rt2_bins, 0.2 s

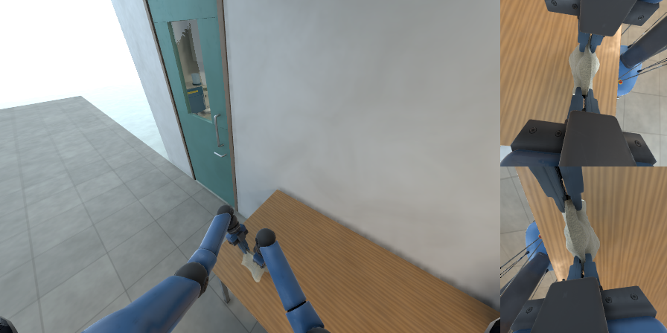R 452 -58 162, 0 0 -100, 79 -62 0, 8. L 516 23 160, -37 -42 -83, -74 67 -1, 8. Base. Head 0 38. Camera 117 0 996, 79 0 -62, 0 -100 0

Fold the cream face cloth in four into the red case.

0 136 127 133 125 123 142 242 132 129 133 125 123 140 243 128 128 128 128 128
